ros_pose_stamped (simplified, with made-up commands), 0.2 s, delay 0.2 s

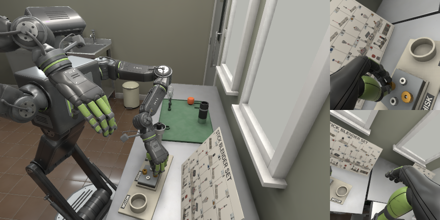R 392 -245 443, 0 0 -100, 100 0 0, 96, tips 15 -12 123, 21 106 124, 4 106 125, -13 107 122, -28 104 102. L 463 -23 73, 1 0 -100, -90 44 -1, 1, tips 14 -38 124, 24 -56 125, 6 -54 124, -9 -40 66, -21 -39 60. Base. Camera 709 -551 721, -32 80 -51, 92 39 3
right_pose: {position: {x: 0.3916, y: -0.2445, z: 0.4426}, orientation: {x: -0.707, y: -0.707, z: 0.000, w: 0.001}}
right_gripper: {position: 0.0960}
right_thumb: {thumb_x: 0.0150, thumb_y: -0.0120, thumb_z: 0.1231}
right_index: {index_x: 0.0211, index_y: 0.1056, index_z: 0.1242}
right_middle: {middle_x: 0.0040, middle_y: 0.1063, middle_z: 0.1253}
right_ring: {ring_x: -0.0125, ring_y: 0.1067, ring_z: 0.1216}
right_little: {little_x: -0.0281, little_y: 0.1044, little_z: 0.1022}
left_pose: {position: {x: 0.4632, y: -0.0232, z: 0.0729}, orientation: {x: -0.529, y: 0.849, z: 0.000, w: 0.004}}
left_gripper: {position: 0.0014}
left_thumb: {thumb_x: 0.0144, thumb_y: -0.0384, thumb_z: 0.1243}
left_index: {index_x: 0.0239, index_y: -0.0557, index_z: 0.1254}
left_middle: {middle_x: 0.0064, middle_y: -0.0537, middle_z: 0.1244}
left_ring: {ring_x: -0.0094, ring_y: -0.0400, ring_z: 0.0660}
left_little: {little_x: -0.0210, little_y: -0.0388, little_z: 0.0595}
base: {forward: 0.0000, left: 0.0000, turn_left: 0.000}

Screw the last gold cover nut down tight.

right_pose: {position: {x: 0.3924, y: -0.2452, z: 0.4426}, orientation: {x: -0.707, y: -0.707, z: 0.000, w: 0.001}}
left_pose: {position: {x: 0.4620, y: -0.0232, z: 0.0773}, orientation: {x: -0.555, y: 0.832, z: 0.001, w: 0.004}}
left_gripper: {position: 0.0054}
left_thumb: {thumb_x: 0.0143, thumb_y: -0.0370, thumb_z: 0.1244}
left_index: {index_x: 0.0238, index_y: -0.0560, index_z: 0.1252}
left_middle: {middle_x: 0.0066, middle_y: -0.0582, middle_z: 0.1264}
left_ring: {ring_x: -0.0095, ring_y: -0.0400, ring_z: 0.0660}
left_little: {little_x: -0.0208, little_y: -0.0387, little_z: 0.0595}
